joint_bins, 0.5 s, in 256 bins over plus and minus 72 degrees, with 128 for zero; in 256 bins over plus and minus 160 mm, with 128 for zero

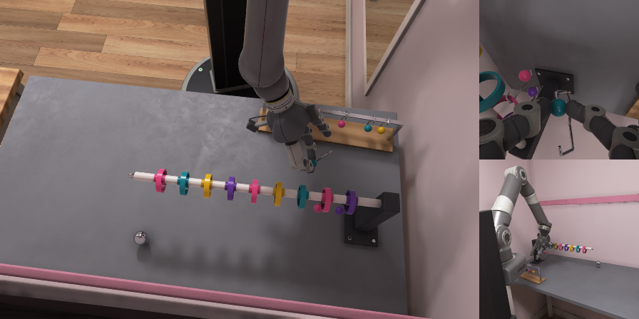R joints -1 37 -10 117 -75 -35 -62, 666 40 980, 49 36 -79, -84 45 -31, 14, tips 0 -20 176, 30 94 176, 0 17 178, -30 95 176. Torso joints 858. Base. Camera 957 -191 1784, -37 7 -92, 20 98 0

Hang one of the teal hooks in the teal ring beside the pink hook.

145 134 139 137 178 105 123 0 128 128 128 128 128 128 128 128 128 128 128 128 128 128 128 128
